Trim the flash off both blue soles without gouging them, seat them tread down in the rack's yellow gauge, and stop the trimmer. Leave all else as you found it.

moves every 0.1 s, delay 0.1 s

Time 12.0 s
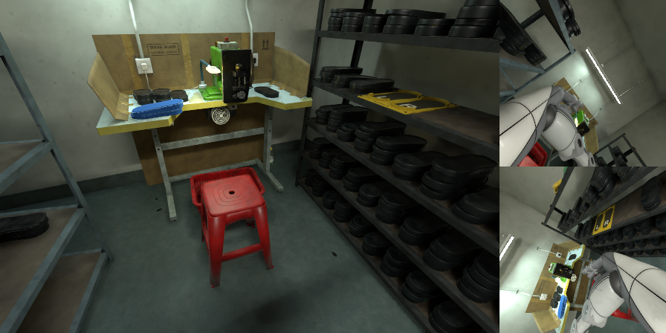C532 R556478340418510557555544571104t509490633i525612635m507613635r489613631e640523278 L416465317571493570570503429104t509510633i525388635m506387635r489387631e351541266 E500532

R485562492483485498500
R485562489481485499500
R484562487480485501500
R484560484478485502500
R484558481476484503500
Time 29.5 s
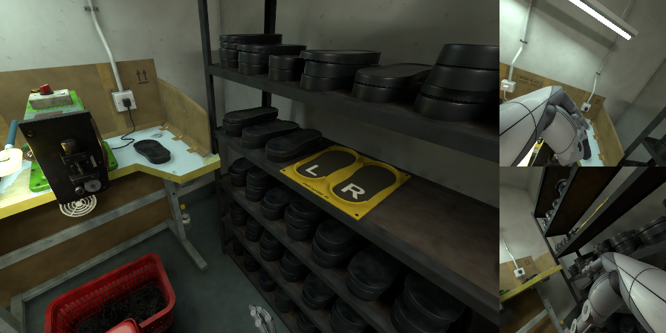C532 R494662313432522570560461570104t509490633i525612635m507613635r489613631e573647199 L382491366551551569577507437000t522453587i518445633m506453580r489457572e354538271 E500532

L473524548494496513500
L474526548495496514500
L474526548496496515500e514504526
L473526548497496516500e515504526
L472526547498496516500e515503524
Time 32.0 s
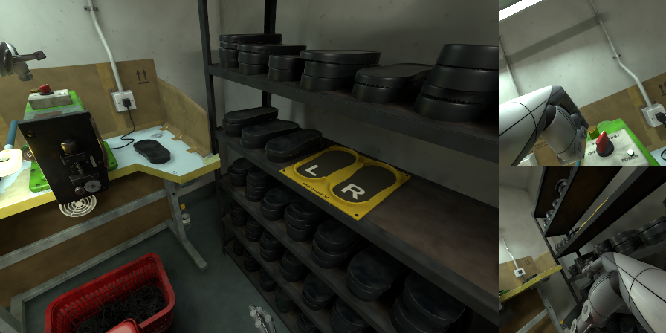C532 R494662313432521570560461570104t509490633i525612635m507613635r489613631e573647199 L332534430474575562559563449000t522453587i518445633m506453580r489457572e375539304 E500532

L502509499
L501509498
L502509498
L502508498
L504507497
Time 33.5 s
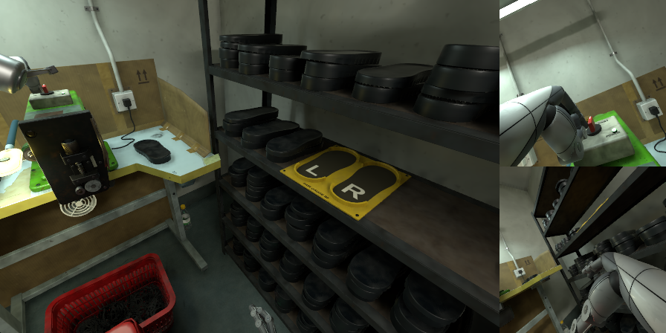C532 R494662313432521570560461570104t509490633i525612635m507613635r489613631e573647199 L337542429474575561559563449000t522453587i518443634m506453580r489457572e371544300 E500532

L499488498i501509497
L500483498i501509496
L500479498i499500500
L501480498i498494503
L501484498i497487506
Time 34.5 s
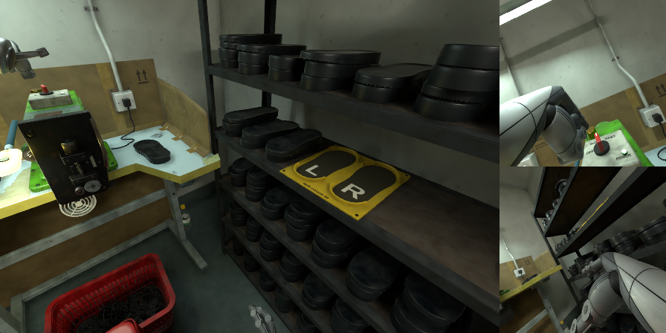C532 R494662313432521570560461570104t509490633i525612635m507613635r489613631e573647199 L336532429474575561559562449000t522453587i518445634m506453580r489457572e374538302 E500532

hold
hold
L502498498
L503497498
hold
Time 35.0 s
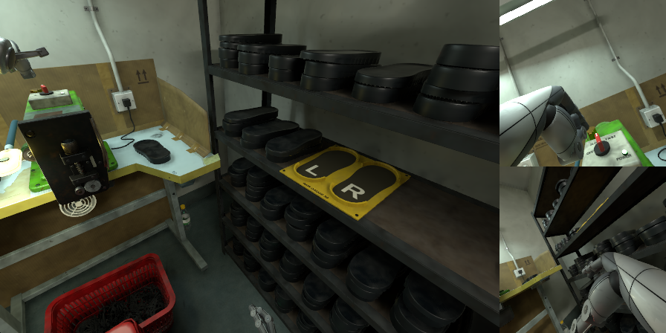C532 R494662313432521570560461570104t509490633i525612635m507613635r489613631e573647199 L336532429474575562559562449000t522453587i518447634m506453580r489457572e374538302 E500532

hold
hold
hold
hold
hold
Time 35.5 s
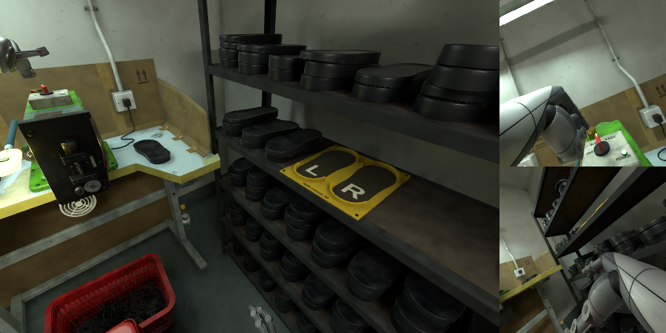C532 R494662313432521570560461570104t509490633i525612635m507613635r489613631e573647199 L336532428474575561559562449000t522453587i518447634m506453580r489457572e374538302 E500532

hold
hold
hold
hold
hold
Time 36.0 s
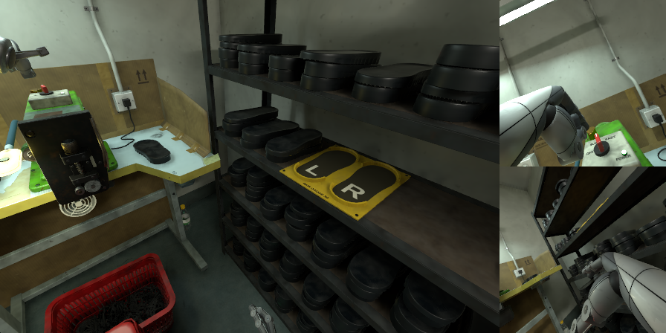C532 R494662313432521570560461570104t509490633i525612635m507613635r489613631e573647199 L336532428474575561559562449000t522453587i518447634m506453580r489457572e374538302 E500532

hold
hold
hold
hold
hold
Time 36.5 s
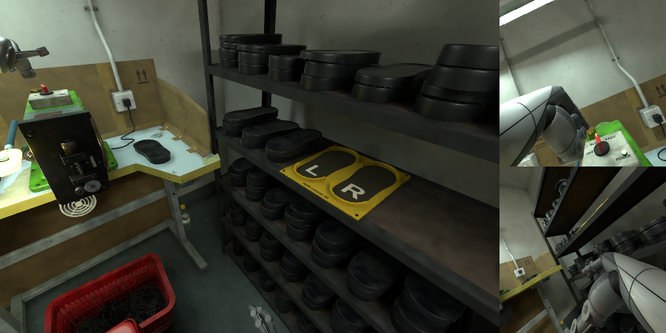C532 R494662313432521570560461570104t509490633i525612635m507613635r489613631e573647199 L336532428474575561559562449000t522453587i518447634m506453580r489457572e374538302 E500532

hold
hold
hold
hold
hold
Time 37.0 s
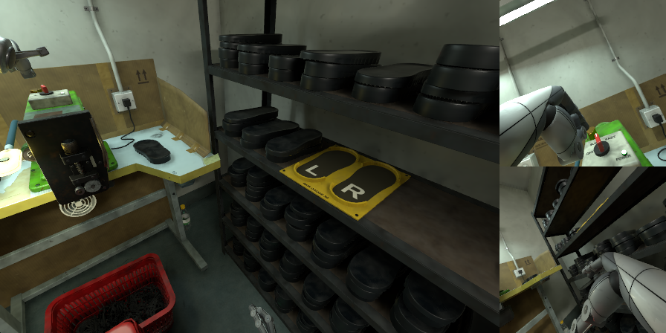C532 R494662313432521570560461570104t509490633i525612635m507613635r489613631e573647199 L336532428474575561559562449000t522453587i518447634m506453580r489457572e374538302 E500532

hold
hold
hold
hold
hold
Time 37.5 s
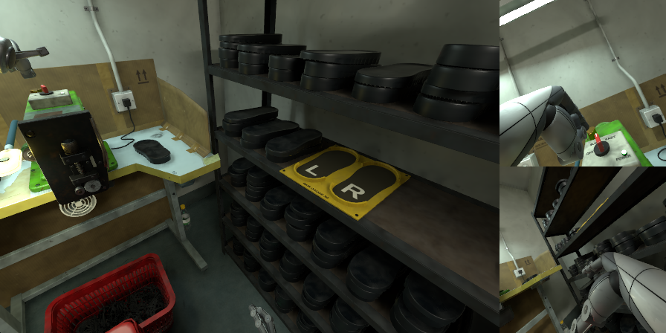C532 R494662313432521570560461570104t509490633i525612635m507613635r489613631e573647199 L336532428474575561559562449000t522453587i518447634m506453580r489457572e374538302 E500532

hold
hold
hold
hold
hold
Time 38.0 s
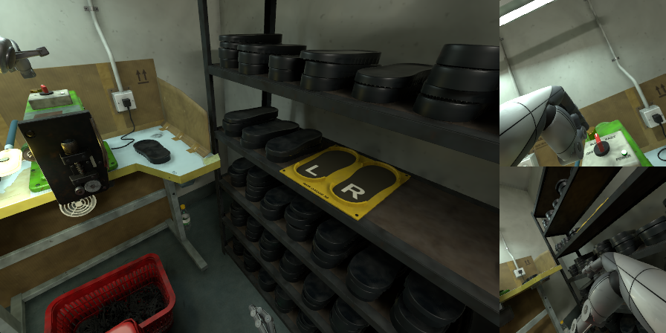C532 R494662313432521570560461570104t509490633i525612635m507613635r489613631e573647199 L336532428474575561559562449000t522453587i518447634m506453580r489457572e374538302 E500532

hold
hold
hold
hold
hold
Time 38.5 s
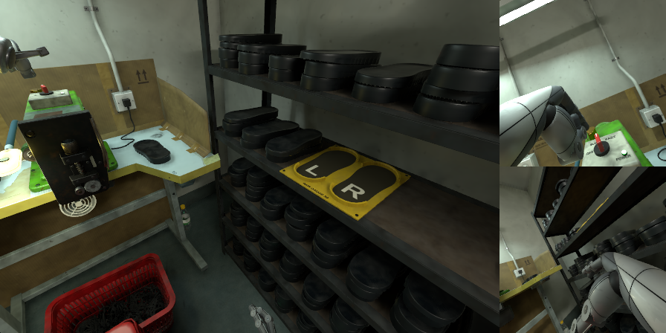C532 R494662313432521570560461570104t509490633i525612635m507613635r489613631e573647199 L336532428474575561559562449000t522453587i518447634m506453580r489457572e374538302 E500532

hold
hold
hold
hold
hold
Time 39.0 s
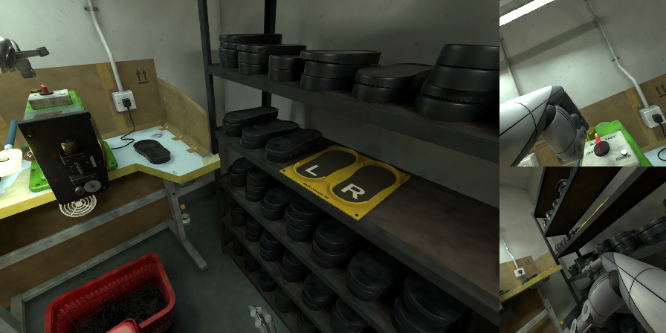C532 R494662313432521570560461570104t509490633i525612635m507613635r489613631e573647199 L336532428474575561559562449000t522453587i518447634m506453580r489457572e374538302 E500532

hold
hold
hold
hold
hold
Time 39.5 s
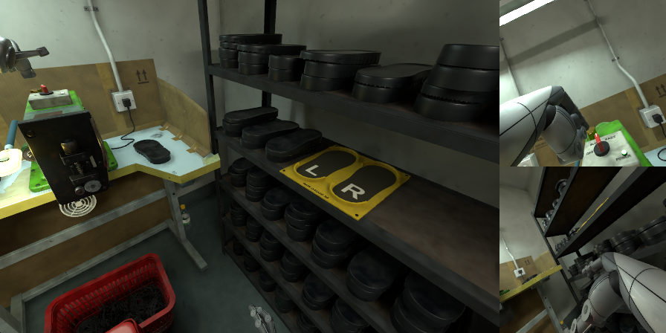C532 R494662313432521570560461570104t509490633i525612635m507613635r489613631e573647199 L336532428474575561559562449000t522453587i518447634m506453580r489457572e374538302 E500532

hold
hold
hold
hold
hold
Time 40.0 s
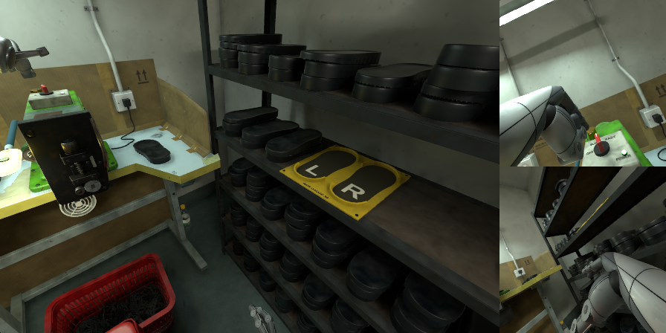C532 R494662313432521570560461570104t509490633i525612635m507613635r489613631e573647199 L336532428474575561559562449000t522453587i518447634m506453580r489457572e374538302 E500532

hold
hold
hold
hold
hold
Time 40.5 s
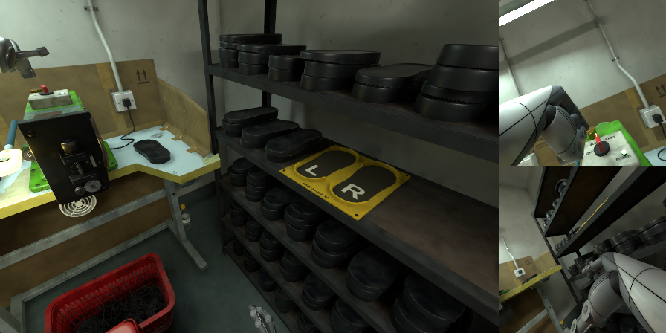C532 R494662313432521570560461570104t509490633i525612635m507613635r489613631e573647199 L336532428474575561559562449000t522453587i518447634m506453580r489457572e374538302 E500532

hold
hold
hold
hold
hold
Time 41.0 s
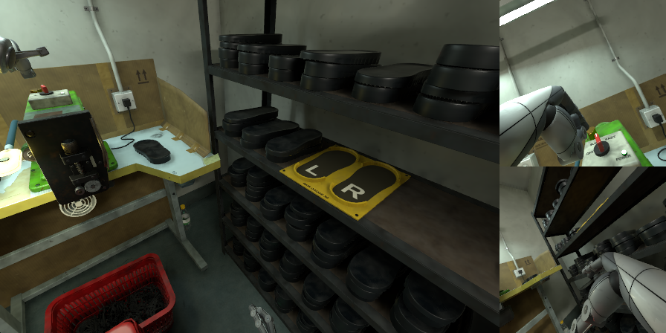C532 R494662313432521570560461570104t509490633i525612635m507613635r489613631e573647199 L336532428474575561559562449000t522453587i518447634m506453580r489457572e374538302 E500532

hold
hold
hold
hold
hold
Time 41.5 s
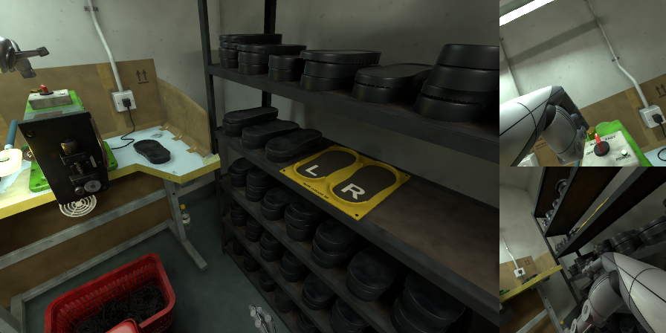C532 R494662313432521570560461570104t509490633i525612635m507613635r489613631e573647199 L336532428474575561559562449000t522453587i518447634m506453580r489457572e374538302 E500532

hold
hold
hold
hold
hold
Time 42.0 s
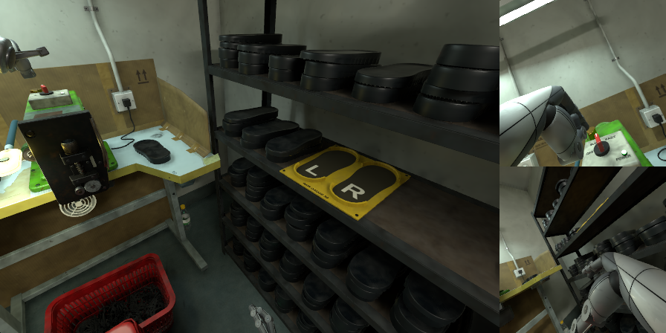C532 R494662313432521570560461570104t509490633i525612635m507613635r489613631e573647199 L336532428474575561559562449000t522453587i518447634m506453580r489457572e374538302 E500532

hold
hold
L501499498
L501501498
L500505498
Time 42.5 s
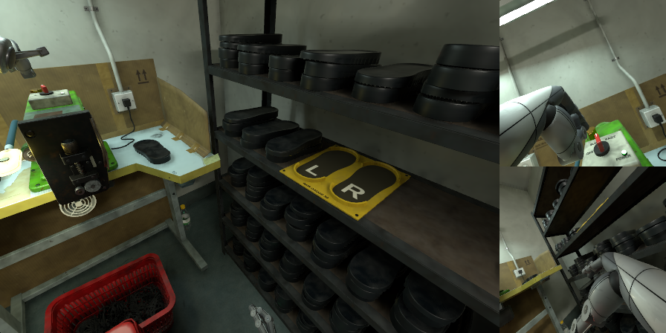C532 R494662313432521570560461570104t509490633i525612635m507613635r489613631e573647199 L336532428474575562559562449000t522453587i518447634m506453580r489457572e373538302 E500532

L499508499
L499509499
L500510499
L501510499
L501510499
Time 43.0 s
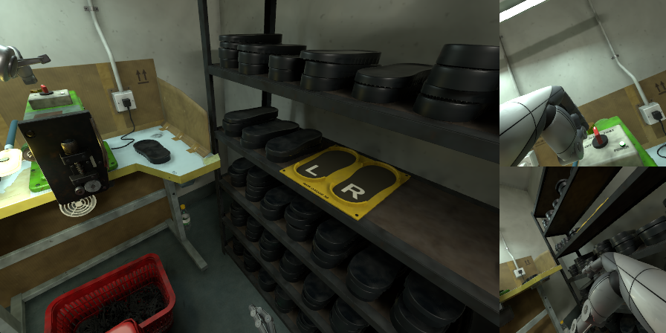C532 R494662313432521570560461570104t509490633i525612635m507613635r489613631e573647199 L335537428474575561559562449000t522453587i518447634m506453580r489457572e372541301 E500532

L501510498
L503509498
L506504499
L509500500
L509498501
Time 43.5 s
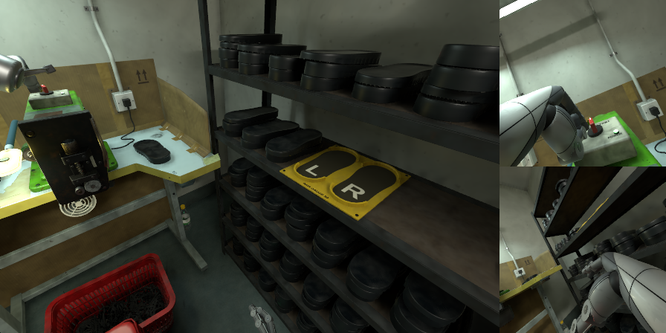C532 R494662313432522570560461570104t509490633i525612635m507613635r489613631e573647199 L336542428474574562559563449000t522453587i518447634m506453580r489457572e371543300 E500532

L507498501
hold
hold
L500497498i500501500
L499495498i500502500
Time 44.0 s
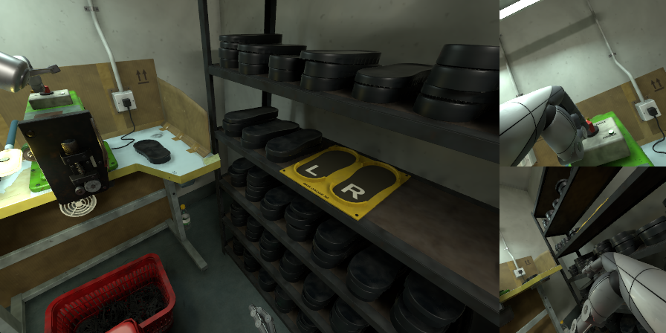C532 R494662313432521570560461570104t509490633i525612635m507613635r489613631e573647199 L338542429474575561559563449000t522453587i518446634m506453580r489457572e371543300 E500532

L498488497i500501500
L500482498
L501479498
L501481498
L501485498
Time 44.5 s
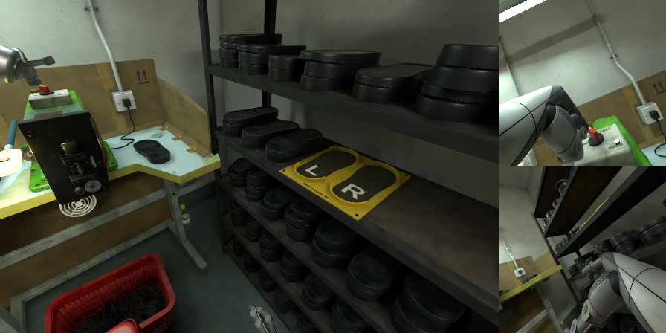C532 R494662313432521570560461570104t509490633i525612635m507613635r489613631e573647199 L337536429474575561559562449000t522453587i519448634m506453580r489457572e372540301 E500532

L501490499
L501494499
hold
hold
hold
